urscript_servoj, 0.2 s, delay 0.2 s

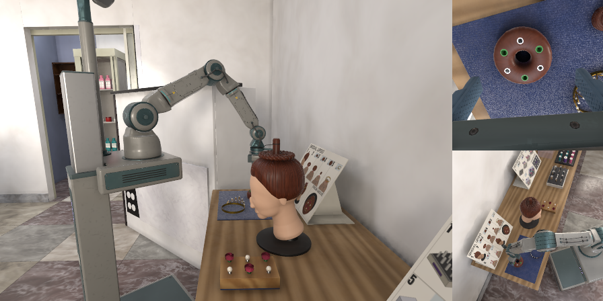R joints 1 56 -16 96 27 32 12, 582 -111 824, -1 2 -100, -71 -71 -1, 110. Torso joints 594. Camera -260 -1018 1183, 58 80 -18, 81 -59 -2
servoj([0.0159, 0.9741, -0.2752, 1.6798, 0.4648, 0.5635, 0.2118])
rq_move(0)
set_torso([0.594])

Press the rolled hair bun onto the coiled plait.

servoj([0.0312, 1.0818, -0.2390, 1.6246, 0.4858, 0.5011, 0.2086])
